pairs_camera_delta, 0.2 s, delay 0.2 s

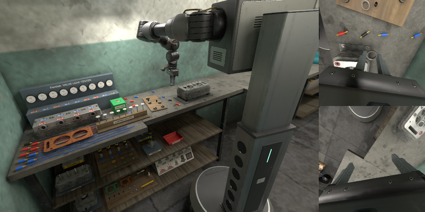R 588 -377 1184, 6 89 45, -97 -6 25, 110. L 98 -176 1237, 2 85 52, -40 -47 79, 29. Base. Camera 1341, -6 -89 -45

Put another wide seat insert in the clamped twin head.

R: position x=+0 y=+0 z=+0 | L: position x=+101 y=-16 z=+15 rotation rx=+3.6 ry=-3.8 rz=+0.1 grip=-6 | base forward=+0 left=+0 turn_left=+0.0
